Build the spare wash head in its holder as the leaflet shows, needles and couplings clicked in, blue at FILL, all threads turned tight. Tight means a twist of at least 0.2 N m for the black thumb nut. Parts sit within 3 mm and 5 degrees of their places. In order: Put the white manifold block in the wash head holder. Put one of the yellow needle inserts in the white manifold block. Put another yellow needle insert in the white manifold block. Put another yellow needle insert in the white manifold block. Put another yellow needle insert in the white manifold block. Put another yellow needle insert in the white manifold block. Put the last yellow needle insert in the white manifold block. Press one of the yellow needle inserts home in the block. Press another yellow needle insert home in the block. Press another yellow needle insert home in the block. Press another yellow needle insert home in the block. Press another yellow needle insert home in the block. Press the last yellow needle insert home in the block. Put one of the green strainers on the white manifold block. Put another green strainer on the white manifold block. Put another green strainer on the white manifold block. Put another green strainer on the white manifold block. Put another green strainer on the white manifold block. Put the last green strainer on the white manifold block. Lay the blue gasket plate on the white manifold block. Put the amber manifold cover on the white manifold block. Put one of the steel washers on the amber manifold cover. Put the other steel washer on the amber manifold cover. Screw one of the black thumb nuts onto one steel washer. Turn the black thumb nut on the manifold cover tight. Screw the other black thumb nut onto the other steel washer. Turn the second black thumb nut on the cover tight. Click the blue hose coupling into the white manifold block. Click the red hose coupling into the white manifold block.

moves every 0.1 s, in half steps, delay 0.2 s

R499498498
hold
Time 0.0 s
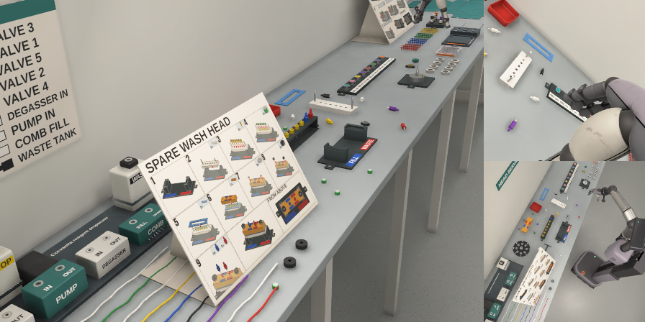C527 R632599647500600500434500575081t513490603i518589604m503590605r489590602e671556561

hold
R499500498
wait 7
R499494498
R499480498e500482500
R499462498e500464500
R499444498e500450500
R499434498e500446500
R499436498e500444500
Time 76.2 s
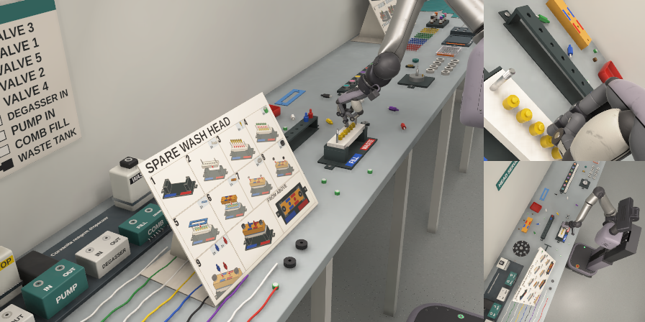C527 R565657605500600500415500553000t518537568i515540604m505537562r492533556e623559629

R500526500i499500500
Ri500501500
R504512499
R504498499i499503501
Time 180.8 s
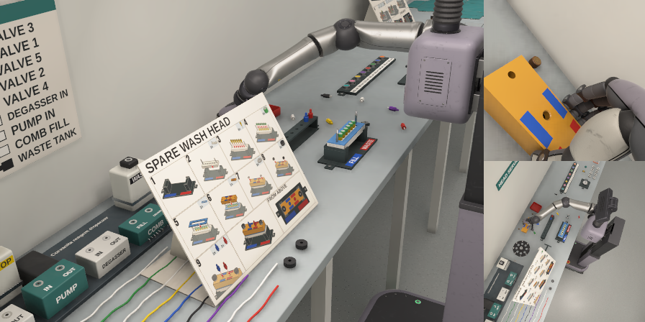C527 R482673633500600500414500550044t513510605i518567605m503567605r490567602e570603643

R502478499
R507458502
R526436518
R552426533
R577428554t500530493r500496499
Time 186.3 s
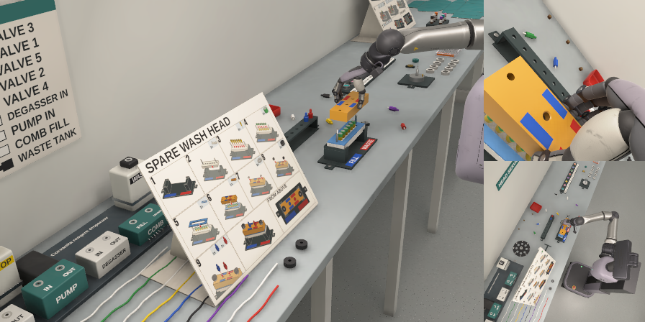C527 R567642605499600500415500552044t512510605i517567605m504567605r490567602e662597596

hold
hold
hold
hold
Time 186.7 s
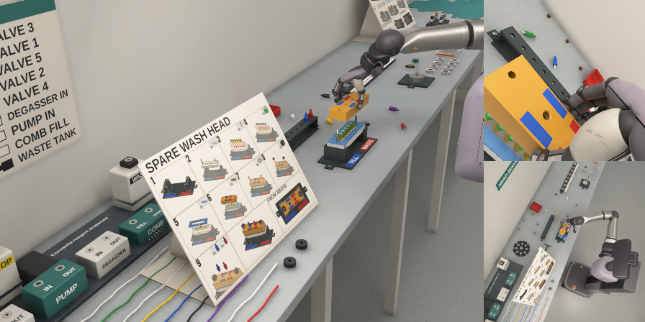C527 R566642606500600500415500552044t514510605i517567605m504567605r489567602e662597596

R497504499
R493510498
R493522498
R495530498
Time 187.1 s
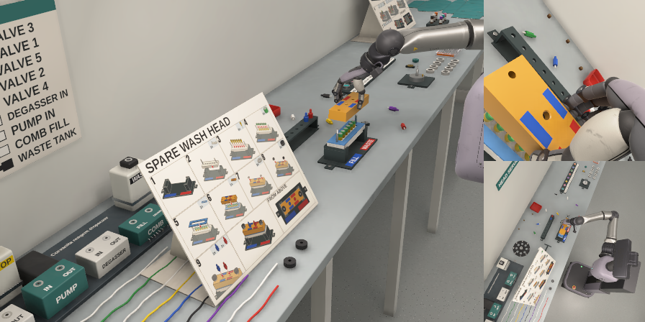C527 R566643606499600500415500552044t514510605i517567605m504567605r489567602e662596597

R497524499t500530493
R499514498
hold
hold
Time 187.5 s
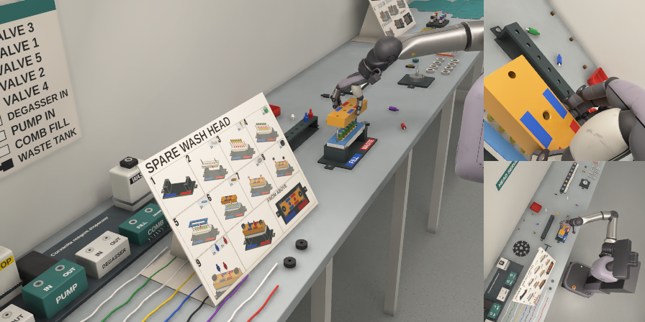C527 R566647606500600500415500552044t513510605i517567605m504567605r489567602e661596597

hold
R499500496501498497500
R497502497503496497500
R497504497
R497506497
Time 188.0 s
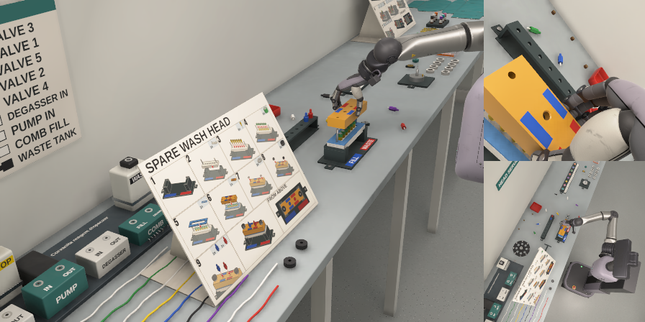C527 R566647606500600500414500552044t513510605i517567605m504567605r489567602e661596597

R499506498
R499506498
R501506497
R501506497
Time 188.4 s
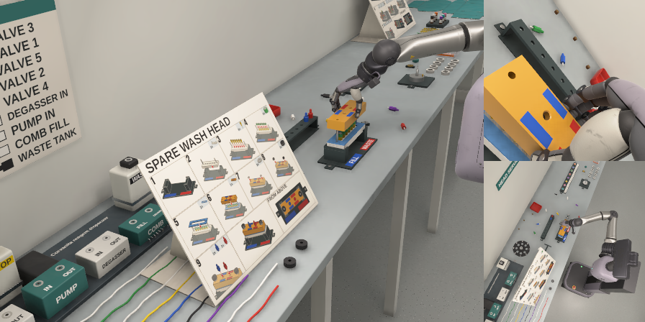C527 R565649606501600501414500551044t513510605i517567605m504567605r489567602e660596597

hold
R499502498
hold
hold
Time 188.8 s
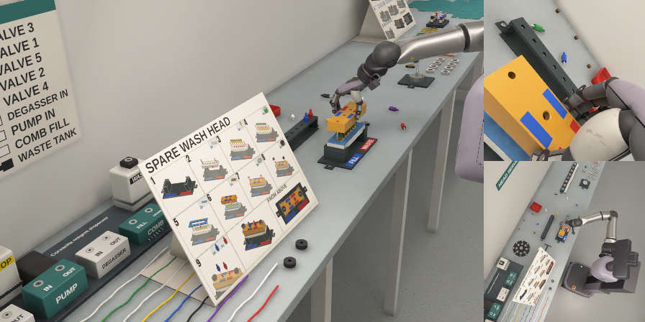C527 R565650606501600501414500551044t513510605i517567605m504567605r489567602e660596597

hold
R499502498
R499506498
R499514498
R501520497
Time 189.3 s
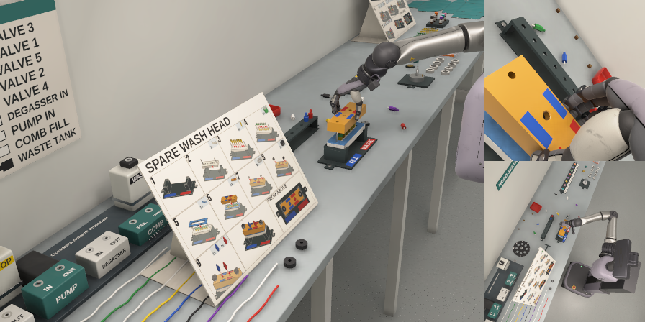C527 R565650606501600501414500551044t513510605i517567605m504567605r489567602e660596597

R501526497
R501526497t499530492i500484497
R499526496
R499522498
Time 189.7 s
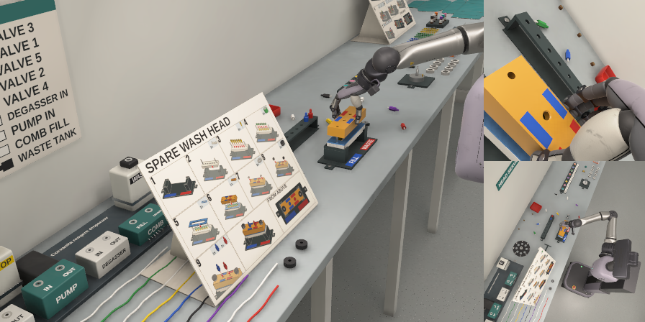C527 R565655606501600501414500551044t513510605i517567605m504567605r489567602e659597597

R499516498
R499512498t500523496i500488498m500492498
Rt500508500i500496500m500497500r500499500
Rt500499500i500501500m500501500r500501500
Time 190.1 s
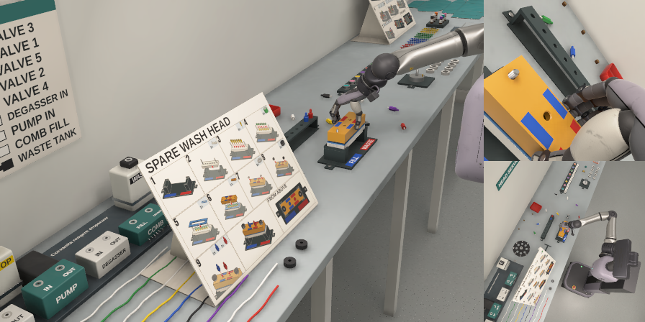C527 R565658606501600501414500551044t512510605i518567605m504567605r489567602e659597598

Rt500498500i500502500m500502500r500502500
Rt500498500i500504500m500504500r500504500
Rt500497500i500504500m500504500r500505500
Rt500492500i500508500m500508500r500508500
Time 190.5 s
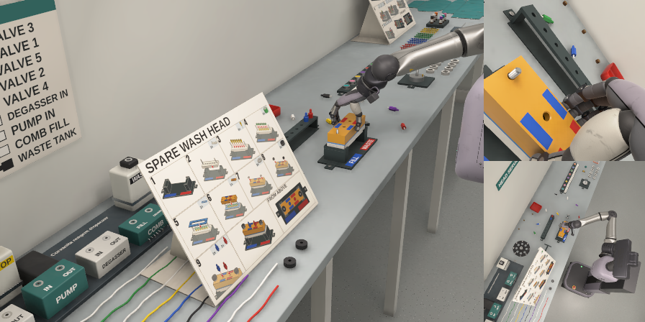C527 R565658606501600501414500551050t512507605i518569606m504569605r489569602e658597598

Rt500495500i500506500m500506500
hold
hold
Rt500501500
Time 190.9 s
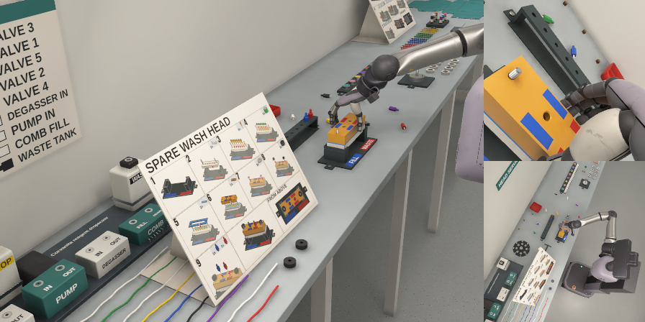C527 R565658606501600501414500551062t512501605i518576606m504576606r489577602e658597598

hold
hold
R499480498
R499464498
R499464498
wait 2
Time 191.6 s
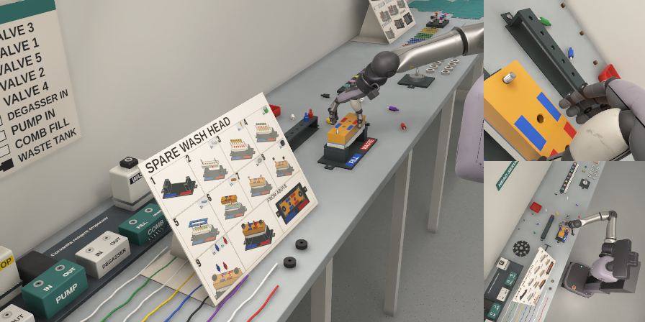C527 R565655606501600501414500551062t512502605i518577606m504577606r489577602e659596597

hold
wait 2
Rt500499500i499502500m499495499r500499500
Rt500495500i498506500m500481492r500485497
Rt500490499i496510499m501464474r501465483
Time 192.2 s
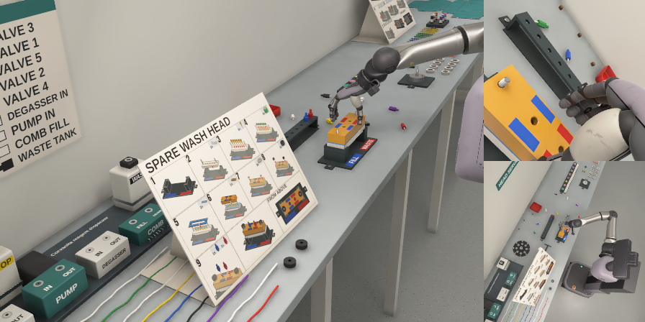C527 R565654606501600501414500551062t512502605i518577606m504576605r489577602e659596597

Rt500489498i496510498m502467462r502460463
Rr502473460
hold
Rm500498494
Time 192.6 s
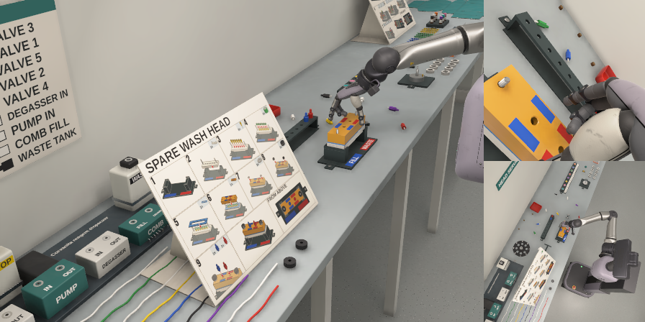C527 R565654606501600501414500551058t512492604i514587604m505539575r491537577e659596597

Rm500500496r500500495
Rm500500497r500500496
hold
hold
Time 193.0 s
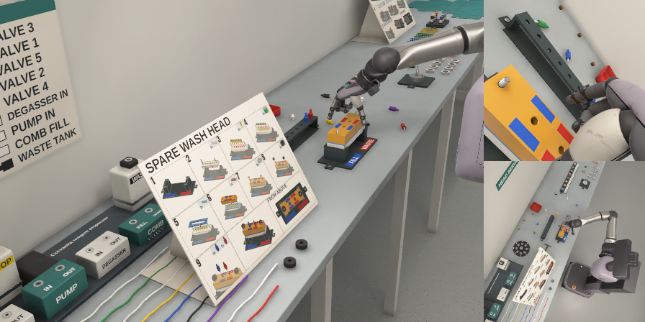C527 R565654606501600501414500551060t512490603i513589604m505536564r491533558e659596597

hold
R506484509500512500500t501506501i500492501
R513472521500528500500t501512498i500484493
R525468542500548500500t501516491i500484489
R535472561500564500500t500514487i500488487
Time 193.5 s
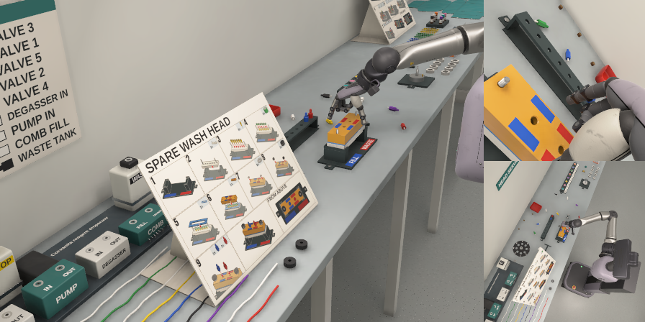C527 R566653606501600501416500554055t513493603i513584605m505537563r491533555e660596597

R543482576500576500500t500511489i501491492
R548494582500582500500t500511494i501490497
R549506586500584500500t501511498i501490500
R549516586500584500500t500505499i500495500
